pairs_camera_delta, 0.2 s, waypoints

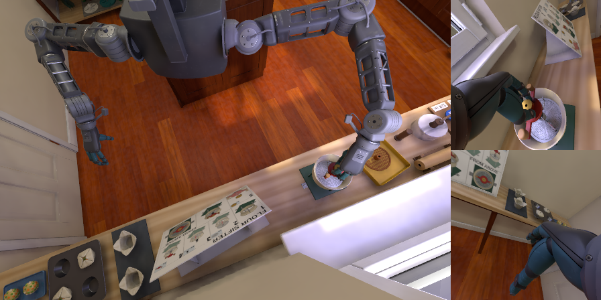R -520 3 913, 9 35 93, -4 94 -35, 96, tips 15 -12 123, 21 106 124, 4 106 125, -13 107 122. L 418 68 761, 8 35 93, 45 -85 28, 18, tips 20 -29 124, 26 -63 126, 5 -61 125, -11 -43 55. Base. Camera 943, -9 -35 -93

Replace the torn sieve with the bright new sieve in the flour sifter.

R: position x=+0 y=+1 z=-1 | L: position x=+0 y=+1 z=-1 rotation rx=+0.5 ry=+1.9 rz=+5.1 grip=-15 thumb thumb_x=-8 thumb_y=-37 thumb_z=-18 index index_x=-5 index_y=+22 index_z=-9 middle middle_x=+1 middle_y=+15 middle_z=-8 ring ring_x=+0 ring_y=+0 ring_z=+0 | base forward=+0 left=+0 turn_left=+0.0
